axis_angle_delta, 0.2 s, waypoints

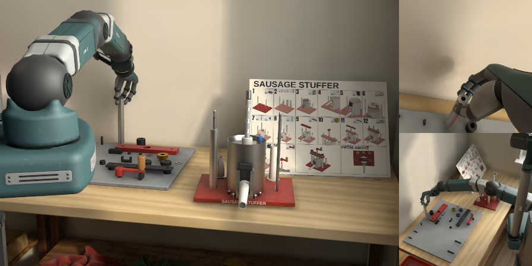R 254 800 1022, -28 25 -93, 67 74 0, 15, tips 16 32 124, 24 61 125, 6 63 125. Base. Camera 149 -1077 1391, 19 95 -25, 98 -19 1

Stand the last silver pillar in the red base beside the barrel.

position: 0.0 0.0 0.0; rotation: -0.27 -0.66 -0.70 0.2; gripper: 0.1; thumb: 0.0 1.1 -0.3; index: -0.1 -0.5 -0.1; middle: 0.0 -0.6 -0.2
base: 0.0 0.0 0.0
